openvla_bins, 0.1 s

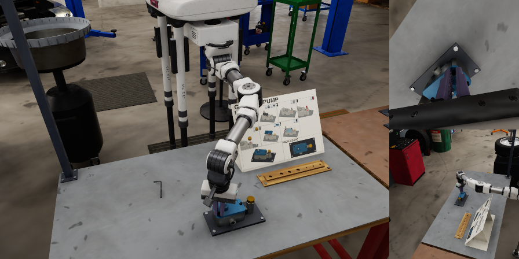R 84 281 1003, 5 83 56, -97 -9 22, 9. Base. Camera 872, -3 -83 -55

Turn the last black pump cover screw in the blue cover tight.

128 128 128 128 128 128 55 128 128 128
